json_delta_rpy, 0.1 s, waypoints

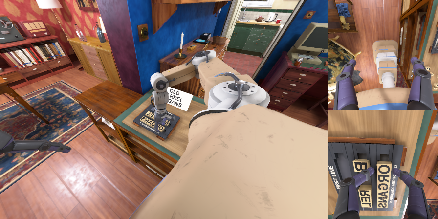R 291 -404 53, 1 0 -100, 1 100 0, 43, tips 0 -29 146, 0 30 147. L 346 30 339, 0 0 -100, 0 -100 0, 126, tips 0 75 146, 0 -74 147. Base. Head -58 45. Camera 62 -72 611, 37 -60 -71, -85 -53 0

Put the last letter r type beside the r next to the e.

{"right": {"position": {"x": -11.7, "y": -19.1, "z": 30.0}, "rotation": {"roll": -0.1, "pitch": -0.6, "yaw": -5.0}, "grip": 0.36, "thumb": {"thumb_x": 0.0, "thumb_y": -1.5, "thumb_z": 0.1}, "index": {"index_x": 0.0, "index_y": 0.6, "index_z": -0.4}}, "left": {"position": {"x": -0.3, "y": 0.1, "z": 0.0}, "rotation": {"roll": -0.1, "pitch": -0.1, "yaw": 0.0}}, "base": {"forward": -0.9, "left": -0.1, "turn_left": 0.0}}
